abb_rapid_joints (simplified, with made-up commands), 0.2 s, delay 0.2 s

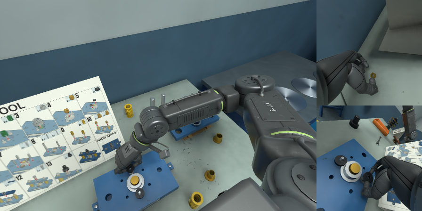R joints 72 49 -94 129 77 -47 -13, 341 -43 53, 1 1 -100, -2 100 1, 13, tips 14 22 90, 14 56 92, 5 38 53, -8 36 47, -19 35 43. L joints 77 63 -100 64 123 -37 -48, 578 440 11, 0 0 -100, -87 49 0, 19, tips 13 -17 91, 14 -61 92, 5 -36 62, -8 -34 56, -18 -32 50. Torso joints 713. Base. Head -27 46. Camera 125 -36 555, 62 -32 -72, -46 -89 0
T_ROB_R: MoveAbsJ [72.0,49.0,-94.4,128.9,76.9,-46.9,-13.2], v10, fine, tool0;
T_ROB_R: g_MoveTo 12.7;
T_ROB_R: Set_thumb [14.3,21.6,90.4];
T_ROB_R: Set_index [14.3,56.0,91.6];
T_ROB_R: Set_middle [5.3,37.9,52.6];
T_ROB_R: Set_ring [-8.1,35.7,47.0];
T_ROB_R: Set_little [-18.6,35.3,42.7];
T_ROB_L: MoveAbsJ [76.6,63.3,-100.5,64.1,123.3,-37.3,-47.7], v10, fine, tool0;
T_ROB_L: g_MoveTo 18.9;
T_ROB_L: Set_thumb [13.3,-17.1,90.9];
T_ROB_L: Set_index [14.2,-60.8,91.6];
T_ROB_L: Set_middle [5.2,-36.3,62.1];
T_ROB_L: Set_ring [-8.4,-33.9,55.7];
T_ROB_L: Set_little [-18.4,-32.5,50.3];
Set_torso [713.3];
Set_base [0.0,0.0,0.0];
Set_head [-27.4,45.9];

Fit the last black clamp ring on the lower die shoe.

T_ROB_R: MoveAbsJ [70.1,48.5,-95.4,127.4,74.9,-45.6,-13.9], v50, fine, tool0;
T_ROB_R: g_MoveTo 0.0;
T_ROB_R: Set_thumb [13.3,25.6,89.4];
T_ROB_R: Set_index [15.8,47.6,88.0];
T_ROB_R: Set_ring [-8.2,35.0,46.8];
T_ROB_R: Set_little [-18.3,35.3,42.7];
T_ROB_L: g_MoveTo 19.0;
T_ROB_L: Set_thumb [13.4,-17.0,90.9];
T_ROB_L: Set_middle [5.2,-36.3,62.2];
T_ROB_L: Set_little [-18.2,-32.5,50.4];
Set_base [0.1,0.0,0.0];
